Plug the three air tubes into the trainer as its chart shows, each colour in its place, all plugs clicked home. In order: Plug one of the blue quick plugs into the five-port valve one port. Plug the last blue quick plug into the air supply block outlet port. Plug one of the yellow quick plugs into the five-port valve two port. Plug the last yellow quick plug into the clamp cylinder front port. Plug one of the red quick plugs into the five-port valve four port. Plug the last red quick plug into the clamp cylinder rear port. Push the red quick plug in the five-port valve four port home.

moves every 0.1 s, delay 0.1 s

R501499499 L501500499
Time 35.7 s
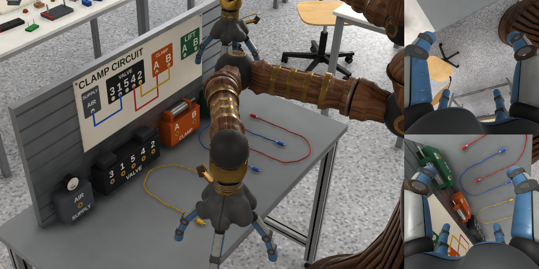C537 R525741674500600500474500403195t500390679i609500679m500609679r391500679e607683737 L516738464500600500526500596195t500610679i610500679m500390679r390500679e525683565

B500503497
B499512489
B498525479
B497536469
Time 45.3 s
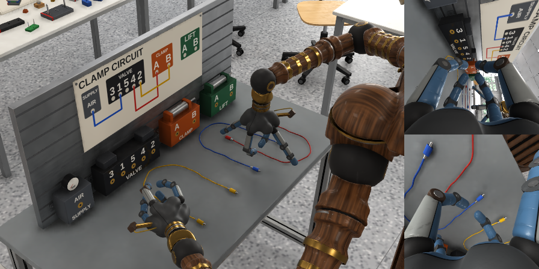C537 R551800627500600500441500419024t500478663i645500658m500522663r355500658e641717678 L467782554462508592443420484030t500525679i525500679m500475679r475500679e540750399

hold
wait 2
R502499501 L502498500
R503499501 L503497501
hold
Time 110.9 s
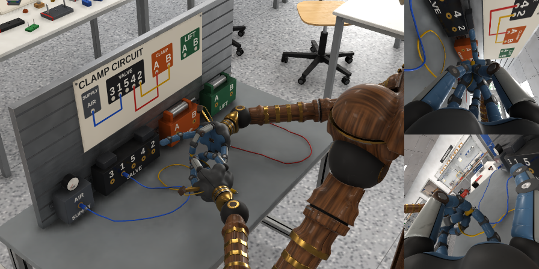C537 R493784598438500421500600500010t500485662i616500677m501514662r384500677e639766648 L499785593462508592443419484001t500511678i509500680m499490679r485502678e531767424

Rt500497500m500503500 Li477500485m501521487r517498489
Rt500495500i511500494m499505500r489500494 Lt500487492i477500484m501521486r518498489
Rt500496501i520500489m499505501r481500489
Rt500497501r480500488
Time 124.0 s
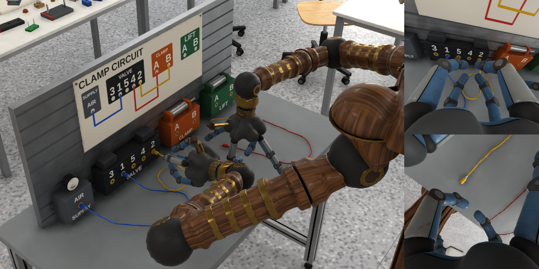C537 R535789598501600499560500580023t500479663i646500657m500522663r354500658e615728665 L480782591429527565519419555030t500525679i524500679m500475679r475500679e487731455

R484533474501499501500e484531472 L488500443523494496500
R492525486501499501500 L490500448522495497500
R498512495 L494500459518495498500
L496500473512497499500
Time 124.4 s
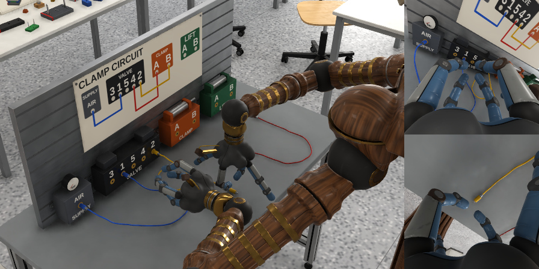C537 R527803586502600501559499581023t500479663i646500657m500522663r354500658e606741653 L474781566424510565509404526030t500525679i524500679m500475679r475500679e502738427

L498500488
L499500497501499500500
hold
hold
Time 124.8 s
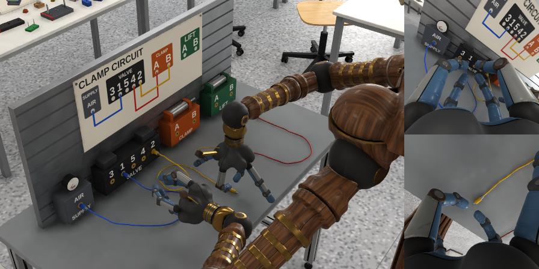C537 R527804586501600501559499581023t500479663i646500657m500522663r354500658e607741653 L473781559423505563507402516030t500525679i524500679m500475679r475500679e507739420

R505510505 L502499500
R507522511499500501500
R507526511e515510503
R506523508
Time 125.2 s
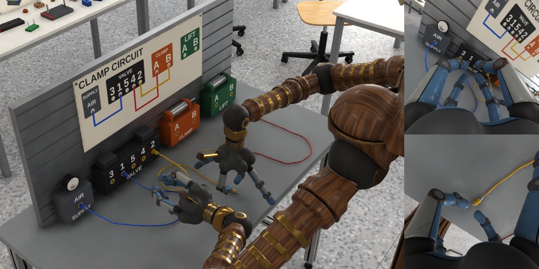C537 R528809588500600500559500581023t500479663i646500657m500522663r354500658e610744653 L473781559422505563507402516030t500525679i524500679m500475679r475500679e508739420

R504518504
R501512501
R501506500
hold
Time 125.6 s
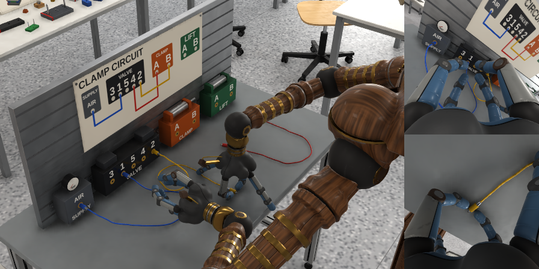C537 R529818590500600500559500581023t500479663i646500657m500521663r354500658e613747653 L473781559422505563507402516030t500525679i524500679m500475679r475500679e508739420

hold
Rt500505500m500496500
hold
Rm500496500
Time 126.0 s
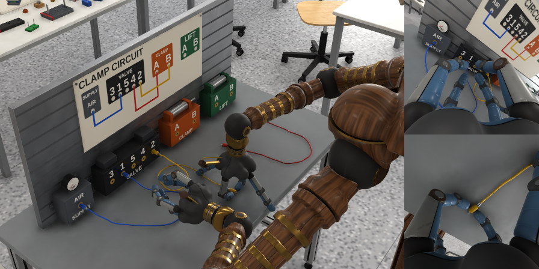C537 R530818590500600500559500581019t500481662i646500657m500519662r354500658e613747653 L473781559422505563507402516030t500525679i524500679m500475679r475500679e507739420

Rt500504501m500496501
Rt500504501m500496501
Rt500504501m500496501
Rt500500499m500499499
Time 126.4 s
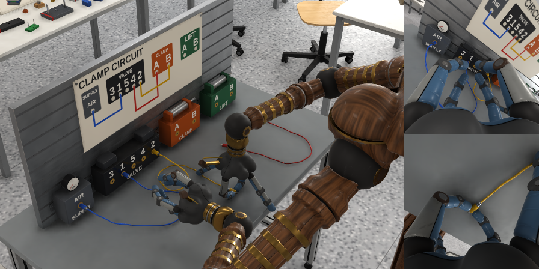C537 R530818590500600500559500581009t500486663i646500657m500515663r354500658e613747653 L473781559422505563507402516030t500525679i524500679m500475679r475500679e507739420

Rt500501498i497500503m500496497r502500501
Rt500503496i494500505m500493494r506500505
Rt500504497i492500506r508500506
Ri492500506r508500506
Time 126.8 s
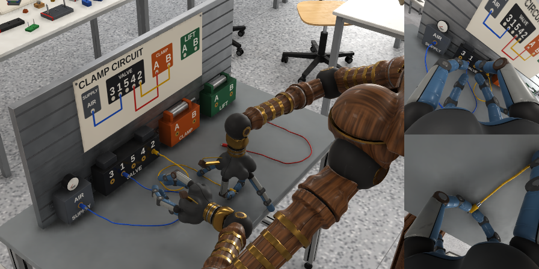C537 R530818590500600500559500581008t500486662i641500661m500514661r359500662e613747653 L473781559422505563507402516030t500525679i524500679m500475679r475500679e507740420

Rt500504498i492500506r508500506
R501497500i492500506r508500506
R501492500i492500506r508500505
R502482501t500504497i492500505r508500505e496492503
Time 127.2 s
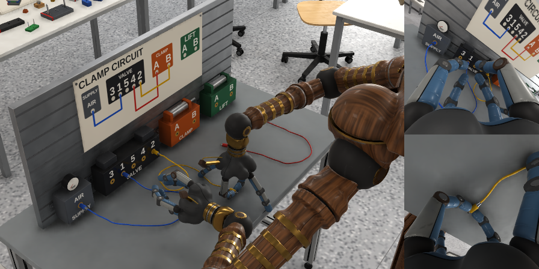C537 R529817590500600500559500581008t500487662i636500665m500514661r367500667e613747653 L473781559422505563507402516030t500525679i524500679m500475679r475500679e507739420

R502471501i492500505r508500505e494486506
R500466503503493499500i492500505r508500505e487479506
R498469506507482497500i492500505r509500505e477470505
R496476509510476496500i492500505e473466503
